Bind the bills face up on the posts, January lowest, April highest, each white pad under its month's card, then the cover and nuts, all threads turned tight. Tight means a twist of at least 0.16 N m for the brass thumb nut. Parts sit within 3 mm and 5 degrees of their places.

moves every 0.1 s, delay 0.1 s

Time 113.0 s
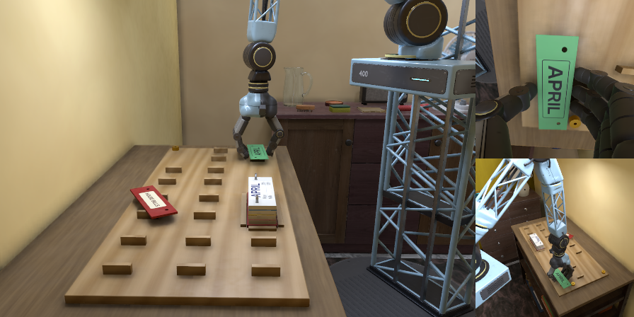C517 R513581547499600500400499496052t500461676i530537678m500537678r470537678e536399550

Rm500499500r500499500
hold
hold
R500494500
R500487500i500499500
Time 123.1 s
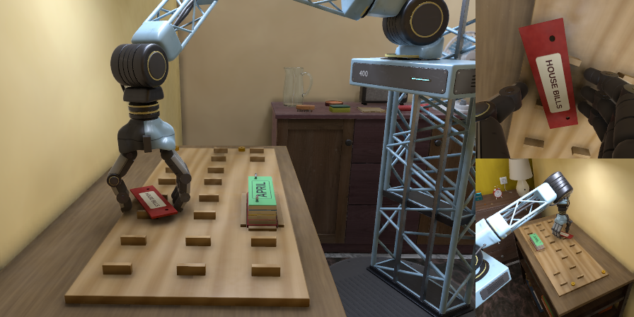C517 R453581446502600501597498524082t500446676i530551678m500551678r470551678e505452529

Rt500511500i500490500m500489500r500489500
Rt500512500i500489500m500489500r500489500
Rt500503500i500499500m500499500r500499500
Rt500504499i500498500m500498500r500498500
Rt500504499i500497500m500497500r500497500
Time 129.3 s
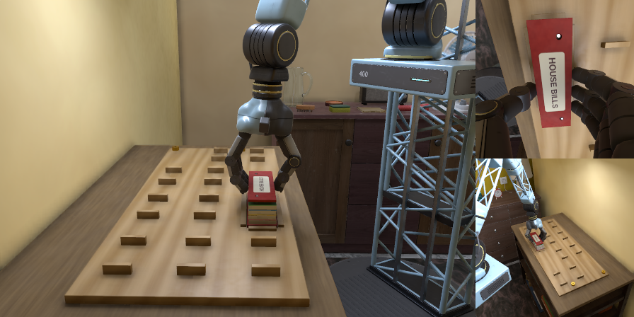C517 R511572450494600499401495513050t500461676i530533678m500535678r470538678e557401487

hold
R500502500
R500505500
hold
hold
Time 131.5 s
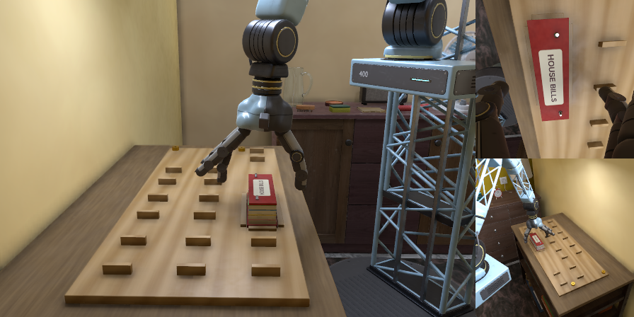C517 R510567452494600499401494511138t500417676i530623659m500579678r470625657e558397492

R476492543500481499500t500508500m500490500e486493528
R473499548500478499500t500507500m500490500e483497527
R473500548500477499500t500506500m500489500e484500525
R474500547500477499500t500507500m500489500e484501524
R474500547501478499500t500507500m500489500e482501529
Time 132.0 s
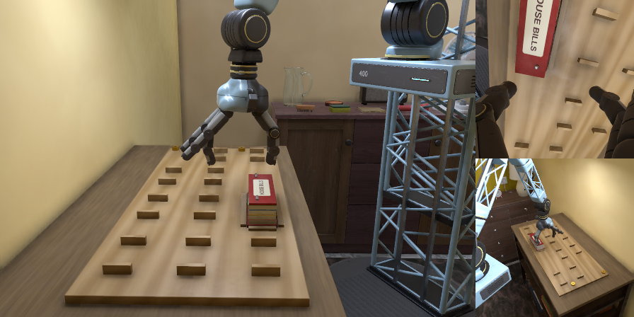C517 R498564475496600497403495476111t500429676i530623659m500563678r470625657e551395506

R473500548501478499500t500508500m500489500e479502536
R473500548500478499500t500509500m500489500
R473500548500478500500t500509500m500489495
R473500548501477500500t500509500m500488490
R473500548501477500500t500509500m500489486
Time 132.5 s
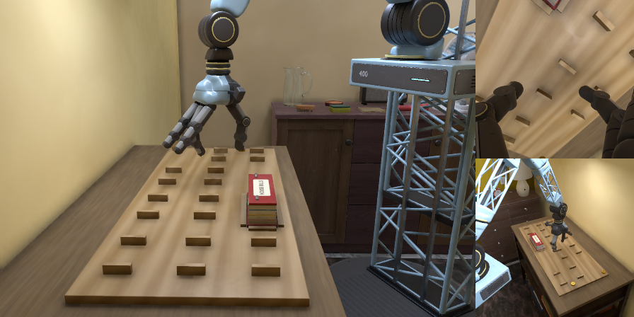C517 R483564500498600497421497439081t500440676i530623659m500545675r470625657e540397527

R473500548500478499500t500509499m500490487
R473500548500478499500t500509498m500491492
R473500548501477500500t500510493m500496497
R474500548501477500500t500510488m500497499
R474500548501478500500t500510485m500496500
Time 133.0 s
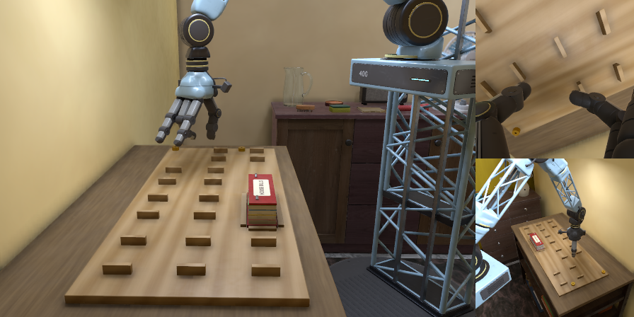C517 R469564525500600498453498412053t500455672i530623659m500531661r470625657e533402549

R473500548500478500500t500510488
R473500547500477501500t500509493
R473500548500477501500t500507498
R473500548501478501500t500499504i500500499m500493497r500499501
R474504548501478500500t500494503i500502498m500500499r500500499
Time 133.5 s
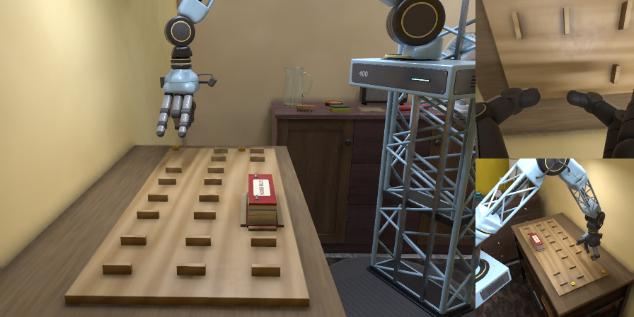C517 R455564550501600499493499400035t500469657i530623659m500527660r470625657e529409569

R475510545501478500500t500498499m500501500
R481521534500483501500t500501498r500501499
R489529520500489501500
R496527508501495501500
R499519502t500504499
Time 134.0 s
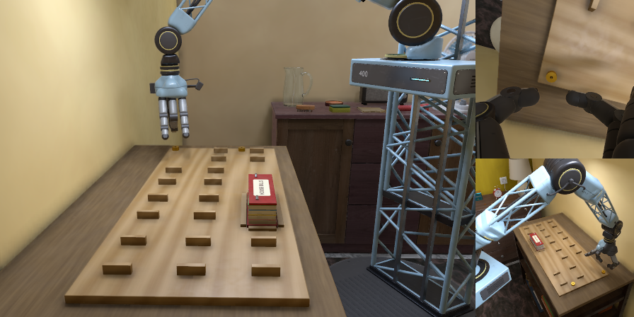C517 R445573568501600500523500403036t500466658i530622660m500526660r470622660e523421581

R500509499i500504496r500503497
Rt500504500
Rt500502500r500503497
hold
hold
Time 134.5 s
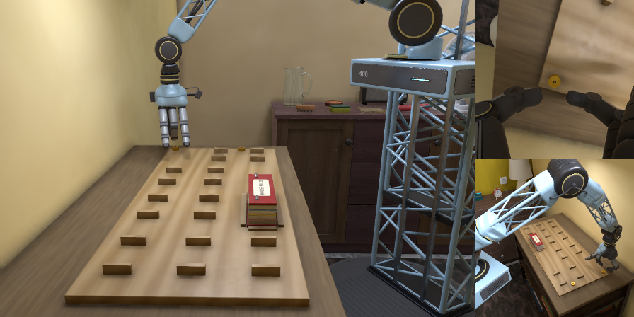C517 R445577568500600501523501403032t500470658i530622659m500526660r470622659e522422580

hold
R501504500
R502509501
R502515501
R501518501
R501518500
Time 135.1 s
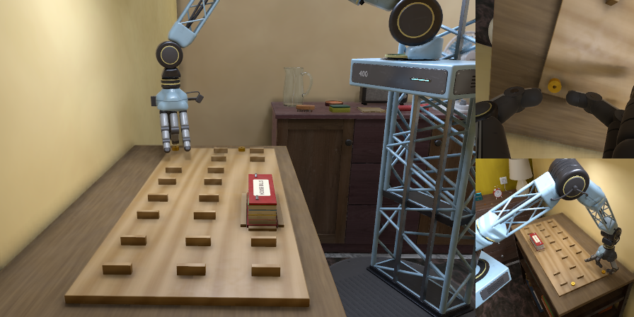C517 R446582569500600501523501403032t500470658i530622659m500526660r470622659e520426580

R501515500
R500510500
R500507500
hold
Ri500503497m500501501r500503497
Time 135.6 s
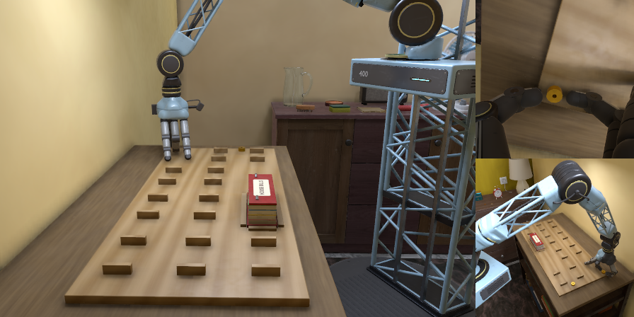C517 R446587569500600501523500403032t500471657i530622659m500526659r470622659e518429580

Rt500501500m500499501
Rt500505500m500496501
Rt500508501m500492501
Rt500503501i500503497m500498501
Rt500501499i500501499m500498499r500501499
Rt500502499i500497502m500497498r500497503
